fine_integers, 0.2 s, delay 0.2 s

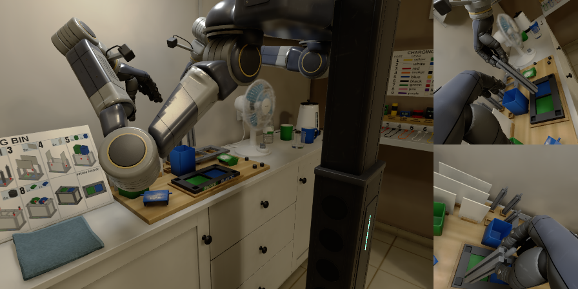R 404 83 345, -12 13 -98, 95 -26 -15, 20, tips 14 35 124, 22 65 127, 4 75 125, -12 76 122, -27 78 109. L 340 286 355, 10 -30 -95, -29 90 -31, 96, tips 15 12 123, 21 -106 124, 4 -106 125, -13 -107 122, -28 -104 102. Base. Camera -317 658 449, 69 -67 -27, -70 -71 -2
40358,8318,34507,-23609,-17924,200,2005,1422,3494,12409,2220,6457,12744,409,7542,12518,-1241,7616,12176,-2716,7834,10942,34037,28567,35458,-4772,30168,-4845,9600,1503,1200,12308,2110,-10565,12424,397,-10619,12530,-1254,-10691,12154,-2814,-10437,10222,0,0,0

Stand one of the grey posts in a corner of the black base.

38297,8651,25935,-23541,-17648,383,533,1823,5106,11872,2089,4985,12265,408,7538,12521,-1244,7629,12172,-2710,7821,10943,34076,28562,35422,-4767,30157,-4847,9600,1502,1195,12310,2112,-10563,12425,397,-10616,12531,-1257,-10692,12153,-2815,-10435,10223,6,-6,-2
